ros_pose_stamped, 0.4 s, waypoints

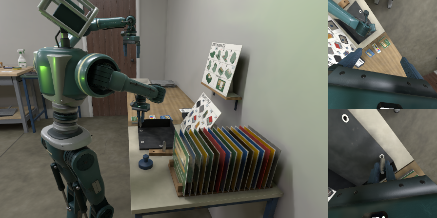R 471 -27 96, -1 0 -100, -33 94 0, 17. L 503 90 515, 0 0 -100, 0 100 0, 110. Base. Camera -432 -953 651, 73 59 -34, 64 -77 4
right_pose: {position: {x: 0.4711, y: -0.0273, z: 0.0960}, orientation: {x: 0.168, y: -0.986, z: -0.002, w: 0.003}}
right_gripper: {position: 0.0170}
left_pose: {position: {x: 0.5031, y: 0.0896, z: 0.5147}, orientation: {x: 0.000, y: 1.000, z: 0.000, w: 0.000}}
left_gripper: {position: 0.1100}
base: {forward: 0.0000, left: 0.0000, turn_left: 0.000}

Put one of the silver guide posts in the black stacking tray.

right_pose: {position: {x: 0.4711, y: -0.0281, z: 0.0828}, orientation: {x: 0.168, y: -0.986, z: -0.003, w: 0.001}}
right_gripper: {position: 0.0000}
left_pose: {position: {x: 0.5029, y: 0.0894, z: 0.5148}, orientation: {x: 0.000, y: 1.000, z: 0.000, w: 0.001}}
base: {forward: -0.0001, left: 0.0001, turn_left: 0.000}
